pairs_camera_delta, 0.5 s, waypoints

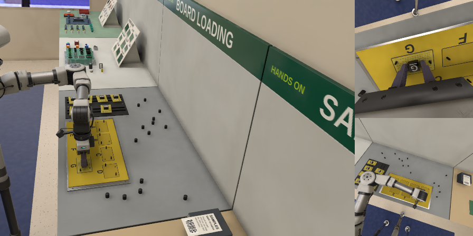R -389 181 1370, -9 87 48, -29 -49 82, 35. Base. Camera 1729, 9 -87 -48

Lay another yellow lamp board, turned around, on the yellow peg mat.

position x=-6 y=-47 z=+4
